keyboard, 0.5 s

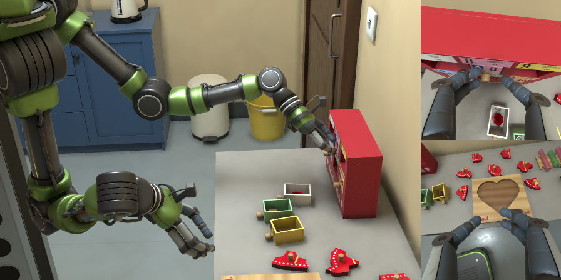R -54 719 839, 64 76 -4, -6 0 -100, 32, tips 0 -25 145, 12 24 146, -12 24 146. L 285 757 1260, 67 74 0, -1 1 -100, 36, tips 0 27 146, 12 -26 146, -12 -26 147. Base. Camera 920, -3 50 87, 100 6 0

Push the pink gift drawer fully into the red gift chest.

R> d11 f10 w17 q1 z13 thumb 0 -8 0 index 0 9 0 middle 0 9 0 L> a25 w3
